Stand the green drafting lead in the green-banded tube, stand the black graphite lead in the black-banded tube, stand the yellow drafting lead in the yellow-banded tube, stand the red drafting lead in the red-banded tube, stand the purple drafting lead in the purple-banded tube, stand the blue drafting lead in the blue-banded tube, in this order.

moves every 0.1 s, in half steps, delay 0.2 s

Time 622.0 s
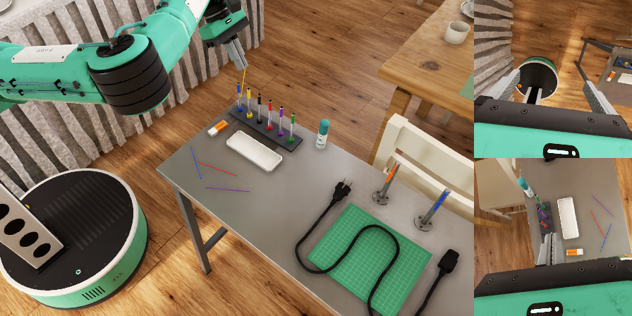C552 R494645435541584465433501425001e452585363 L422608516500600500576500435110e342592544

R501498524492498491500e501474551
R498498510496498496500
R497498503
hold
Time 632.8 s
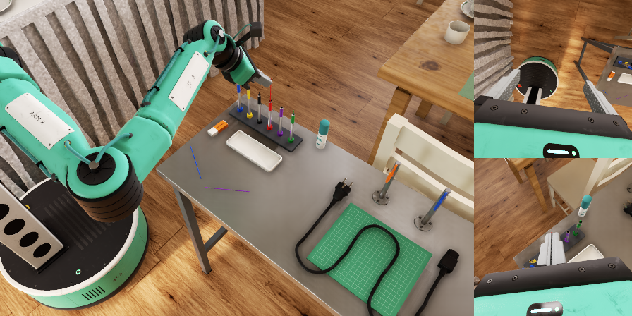C552 R510657429564574521532499405001e438620332 L422608516500600500576500435110e342592544

R496548498
R496532498
R497518500500500500516
R497506500
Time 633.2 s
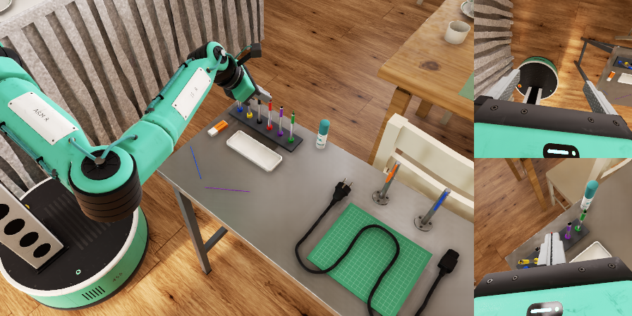C552 R510670429564574521532499405001e438620332 L422608516500600500576500435110e342592544

hold
hold
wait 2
R490478498500502506500
R483462494500504514500
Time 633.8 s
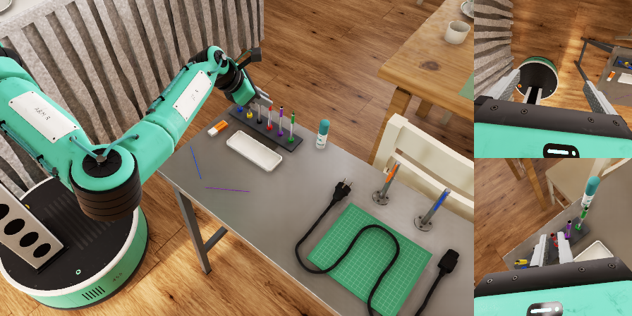C552 R510672429564574521532499405017e439619332 L422608516500600500576500435110e342592544

R479460481498506524500
R475470468496508534500
R474490455496510540500
R476508448496510540500
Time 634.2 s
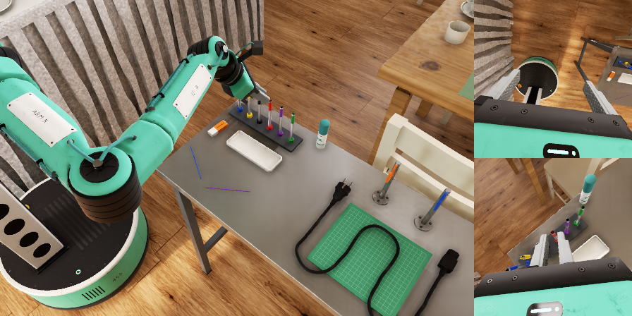C552 R508666428557580519530502405017e438620331 L422608516500600500576500435110e342592544

R478520444495510538500
R479522446495510538500
R482524446496510540500
R482524446496510540500
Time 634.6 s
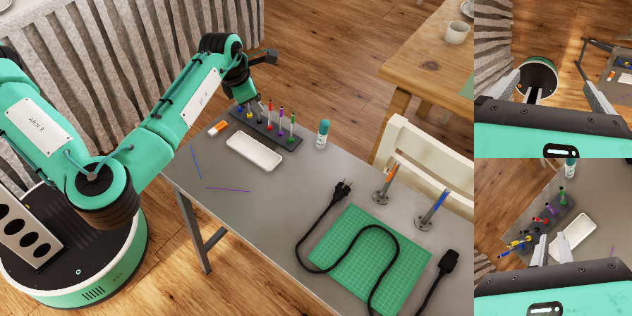C552 R503667418533593514522507403017e436624330 L422608516500600500576500435110e342592544

R480526447495510538500
R482526449495510538500
R482528449495510538500
R482530449496510540500
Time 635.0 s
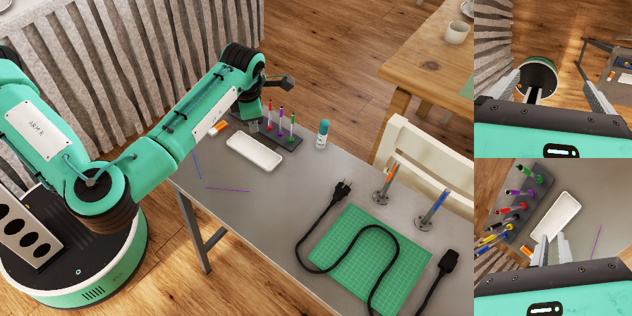C552 R500673406506599510512509401017e435626329 L422608516500600500576500435110e342592544

R484530449496510540500
R484530449495510538500
R484532451495510538500
R483534453495510538500
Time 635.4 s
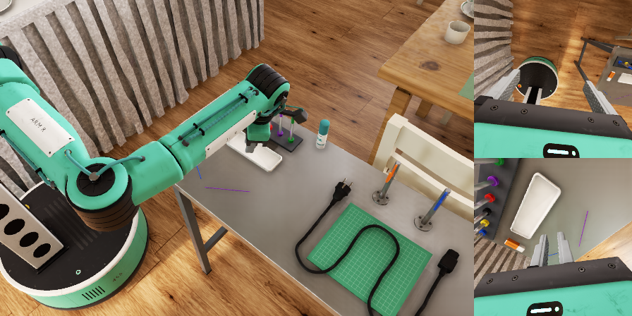C552 R497680396478597508502509400017e437624330 L422608516500600500576500435110e342592544

R484536451495510538500
R486536453496510537500e545436556
R488534461496508534500
R489530471496508528500
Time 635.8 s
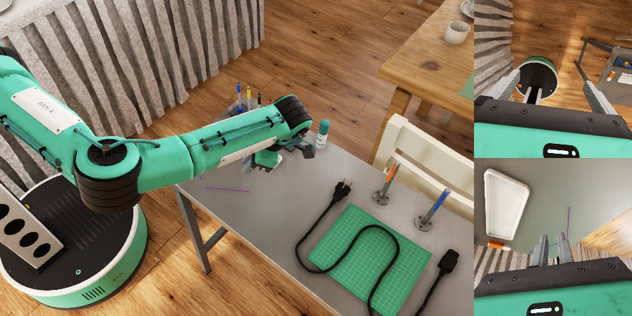C552 R494688385453588508493505400017e442614335 L422608516500600500576500435110e342592544

R495520486498506518500
R496514493500504511500
hold
hold
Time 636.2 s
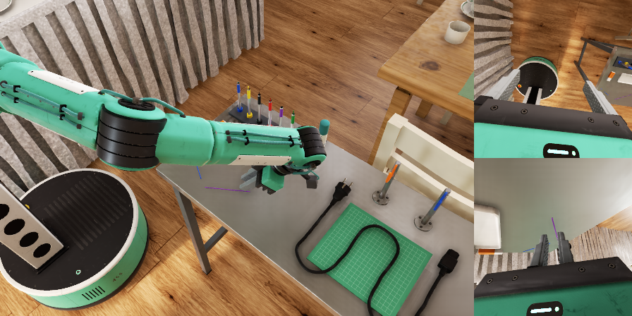C552 R493695380436576509487501401017e450607348 L422608516500600500576500435110e342592544

R496496498
hold
R496500498
R496510496e511494523
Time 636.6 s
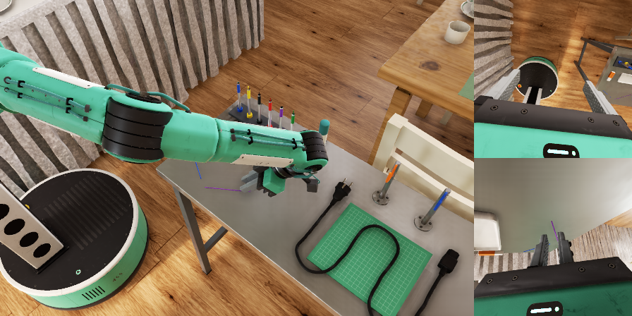C552 R493696380434575510486501401017e451607350 L422608516500600500576500435110e342592544

R497520494499498501500e517498536
R496520496e520494544
R496516498e517492539
Re509494524
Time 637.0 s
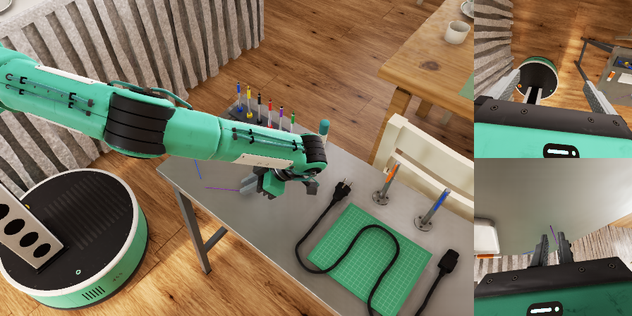C552 R493698379434575509487500401017e452607353 L422608516500600500576500435110e342592544

R497502500500502497483
hold
R496502498500500500500
hold
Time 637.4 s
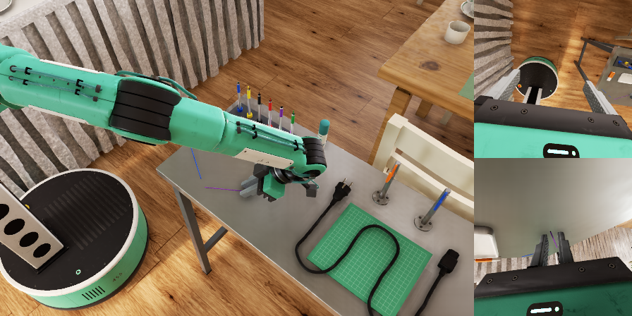C552 R493700379434575509487500401009e454605357 L421608516500600500576500435110e342592544

hold
hold
R496490498500500494500
R496474501500498492500
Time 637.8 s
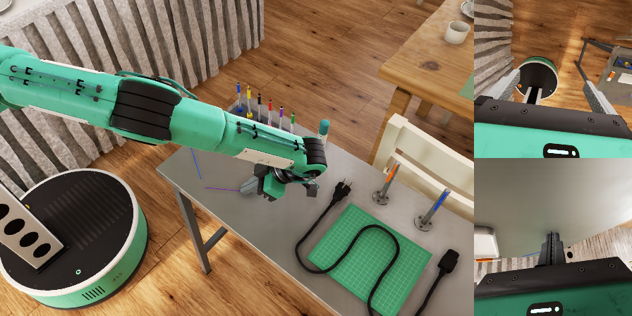C552 R493700379434574509487500401001e454605357 L422608516500600500576500435110e342592544

R497454506503494486500e473488448
R500444511505490479500e457516420
R501446516508490473500e445552406
R502450517508488471500e446590416
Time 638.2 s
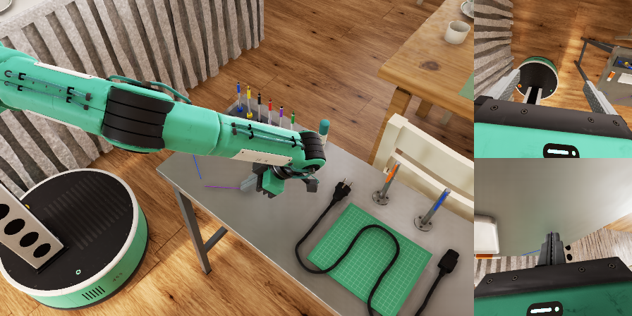C552 R493696379438578508489502401001e451603350 L422608516500600500576500435110e342592544

R505450520508488468500e449602438
R507446519508488468500e457588461
R508444520508488465500e470562477
R509442524508486465500
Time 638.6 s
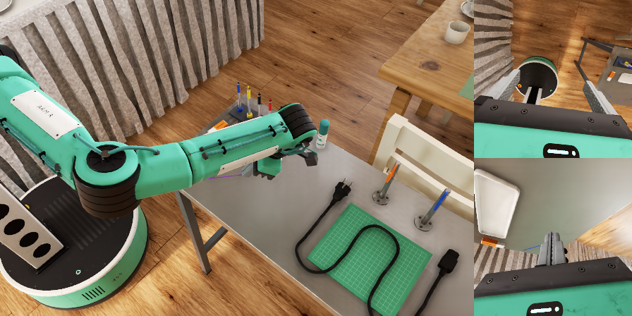C552 R495685383455589509498509400001e438621332 L422607516500600500576500435110e342592544

R511446523508488465500
R512446524508488465500
R512450527508486465500
R515450530508486465500
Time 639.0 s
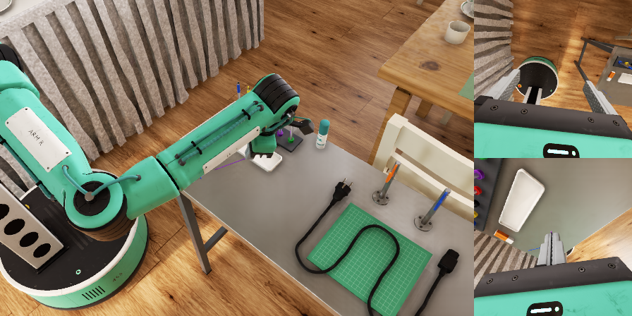C552 R497674387478597511510513401001e433633328 L422608516500600500576500435110e342592544

R516452532510488463500
R516452532510488463500
R517454533508488465500
R517454536508486465500
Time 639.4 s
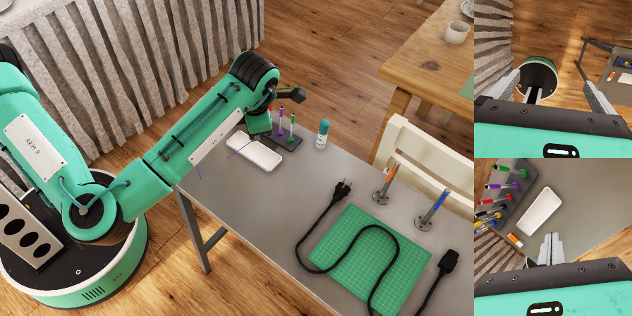C552 R501664393503599516523515404001e430637327 L422608516500600500576500435110e342592544

R519456537510486463500
R520458539510486463500
R520460539508488465500
R520462542508488465500
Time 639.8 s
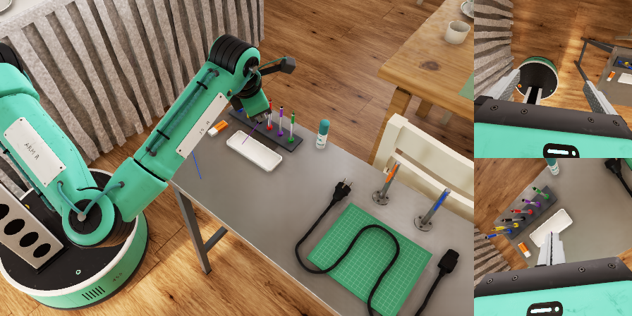C552 R505655401526594523536513407001e430640327 L422608516500600500576500435110e342592544

R523464544510486463500
R524468546510486463500
R523474544509488466500
R522482540508490471500
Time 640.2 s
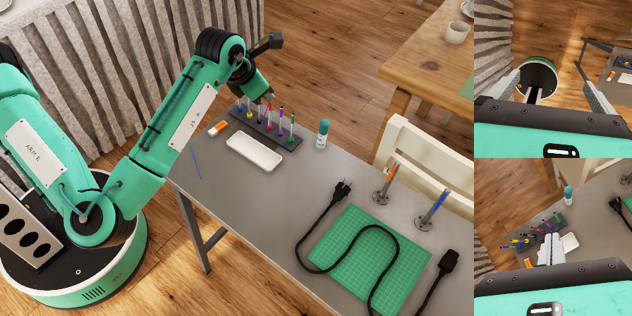C552 R511647410547583531547507412001e430642328 L422608516500600500576500435110e342592544

R516488532506492478500
R509494521505494485500
R503496511502496490500
hold
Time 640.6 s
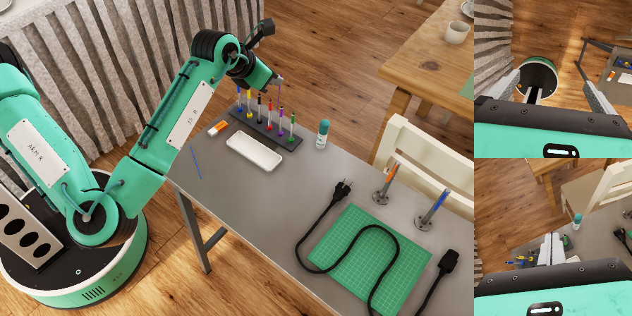C552 R516643418560570539554501416001e430643329 L422608516500600500576500435110e342592544

R497498500501500499500
hold
hold
hold
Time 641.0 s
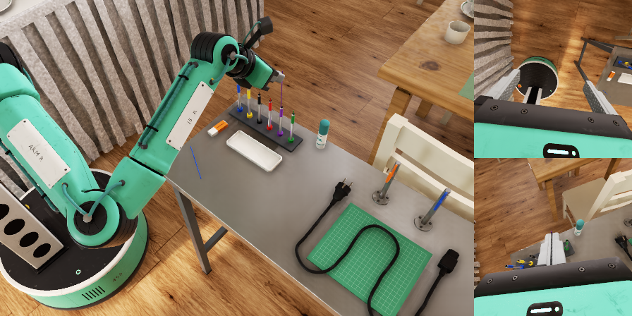C552 R516643420562567541556499417001e430643329 L422608516500600500576500435110e342592544

R500498506
R501500510499500501500
R501502513
R500502511
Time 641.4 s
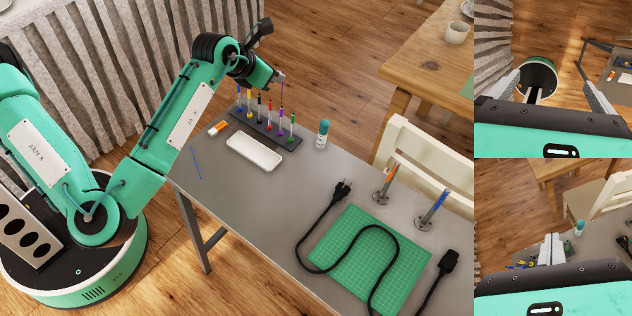C552 R517644420562567541556499417001e430643329 L422608516500600500576500435110e342592544

R498500507
R497500503
R497502500
R497504500
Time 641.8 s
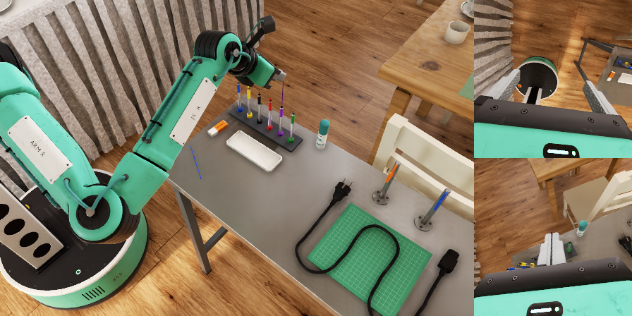C552 R518645422562567541556499417001e431641329 L422608516500600500576500435110e342592544

R497506500
R497508500
R497518500
R497528500
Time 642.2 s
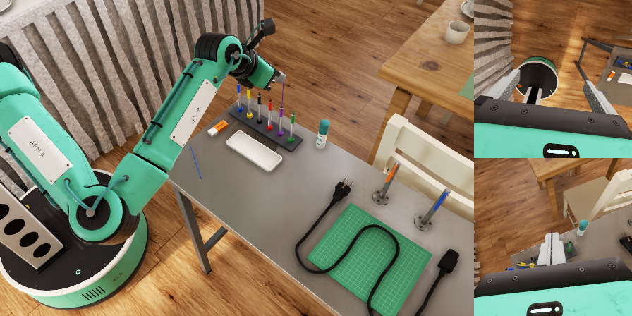C552 R518646422562567541556499417001e431641329 L422608516500600500576500435110e342592544

R494544500
R494556500e487512493
R497566500e489516497
R497566500e489518497
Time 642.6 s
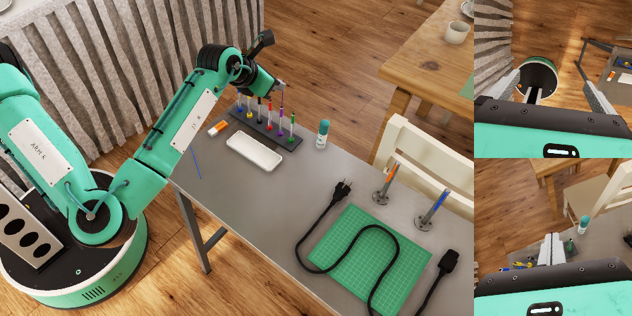C552 R518654422562567541556499417001e430644329 L422608516500600500576500435110e342592544

R497558500
R496546498
R496530498
R497516500500500500516
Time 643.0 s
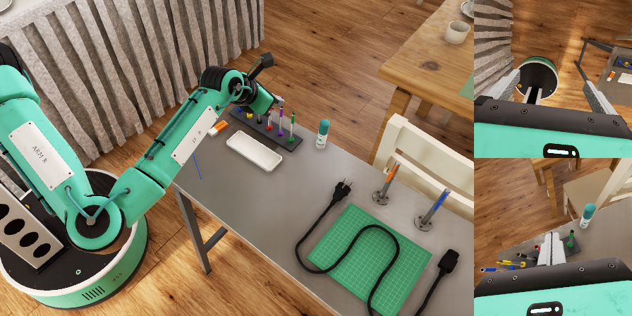C552 R518668422562567541556499417001e427648328 L422608516500600500576500435110e342592544

R497506500
hold
hold
hold
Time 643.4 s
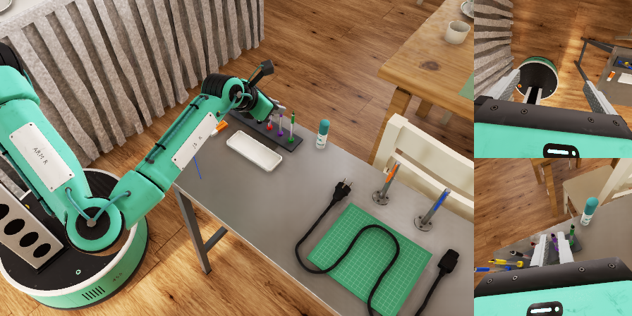C552 R518671422562567541556499417017e426650328 L422608516500600500576500435110e342592544

hold
R492480497503504506500
R486464494504508510500
R479460490507514519500
R473468487508520526500
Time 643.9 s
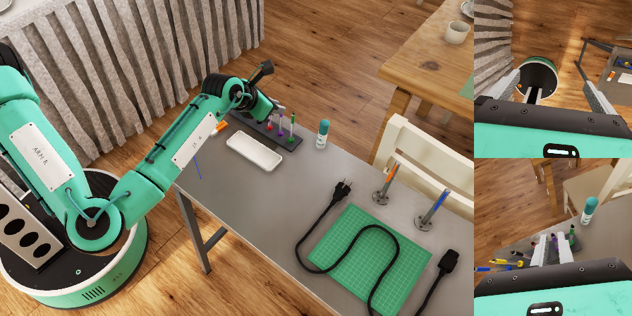C552 R517670422561568540555501416017e426649328 L422608516500600500576500435110e342592544

R465482483509522530500
R461496482509522530500
R460504478511522529500
R460508478511522529500
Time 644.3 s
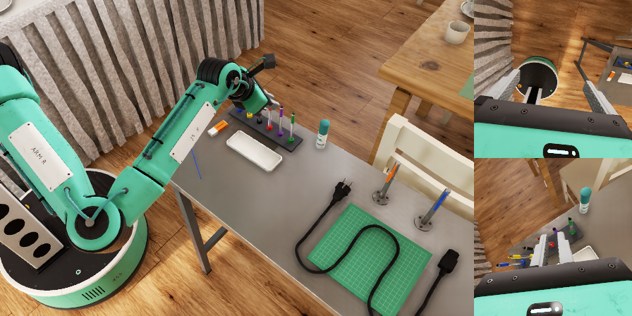C552 R512664420554575537542514410017e427649328 L422608516500600500576500435110e342592544

R460510480509522530500
R461510482509522530500e494506500
R461512482509522530500e492508497
R461514479509522530500e489512497
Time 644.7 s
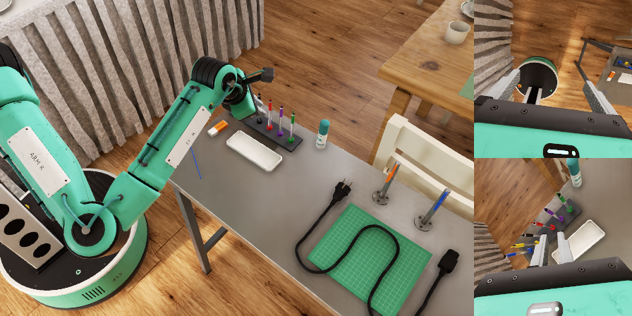C552 R504666415543583535523528407017e424653328 L422608516500600500576500435110e342592544

R462514481509522530500
R462514481509522530500
R462514481509522530500
R462516481511522529500
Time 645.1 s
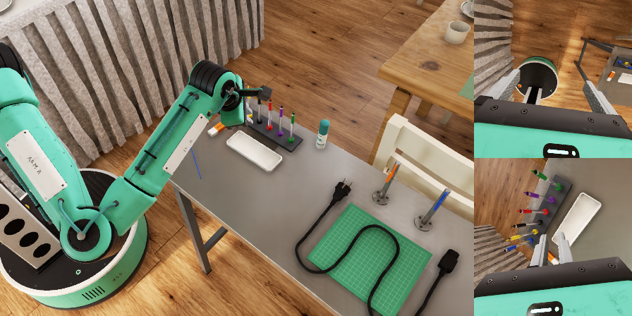C552 R496669411530588536500537407017e421656327 L422608516500600500576500435110e342592544

R464516482511522529500
R464514482509522530500
R464514482509522530500
R465516481509522530500
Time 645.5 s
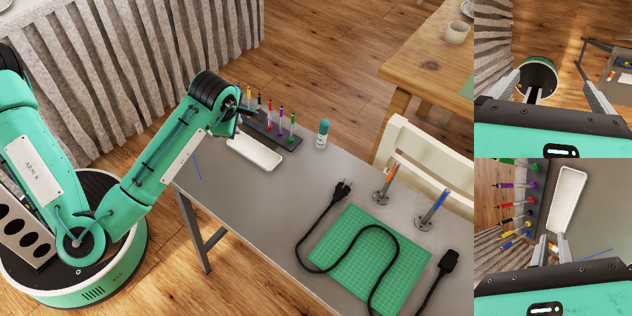C552 R489673407517591539477542412017e417661327 L422608516500600500576500435110e342592544

R465518481509522530500
R467518482509522530500
R467518482511522529500
R467518482509522527500
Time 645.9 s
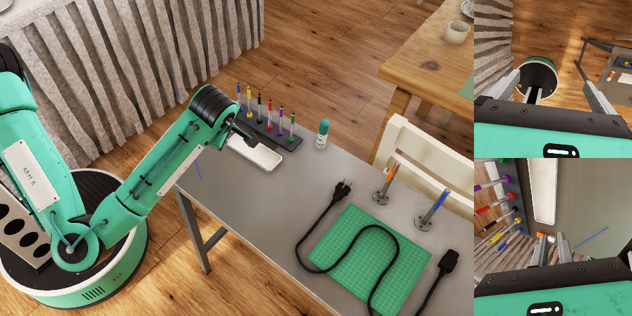C552 R482677403504590544454540421017e412666327 L422608516500600500576500435110e342592544

R465518481508522529500
R467520482509522530500e471504486
R469520482509522530500e471490475
R468522481509522530500e469498482
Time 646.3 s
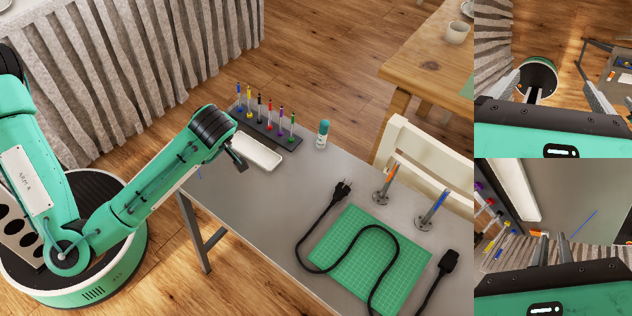C552 R475681399493586550434534433017e405672327 L422608516500600500576500435110e342592544

R468522481511522529500
R471524484511522529500
R474524484511522529500
R474526484511522529500
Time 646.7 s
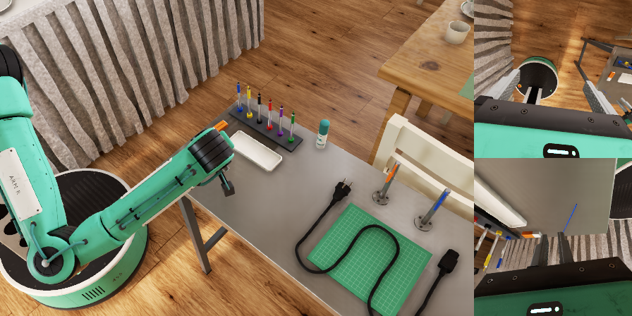C552 R469687396484579559418522448017e398672324 L422608516500600500576500435110e342592544

R476526487508518526500
R483524491506516521500
R490516495504512516500
R494510497504508510500
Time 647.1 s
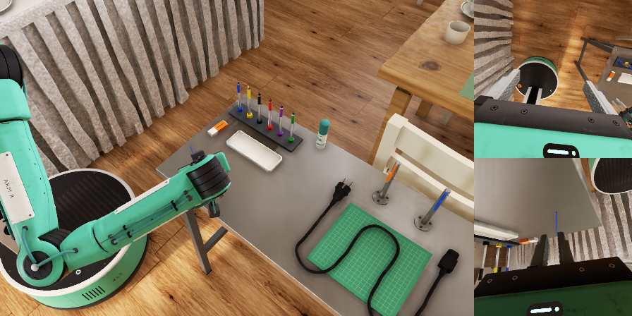C552 R464692392478571567408507462017e391677325 L422608516500600500576500435110e342592544

R496504498
hold
hold
R497512500
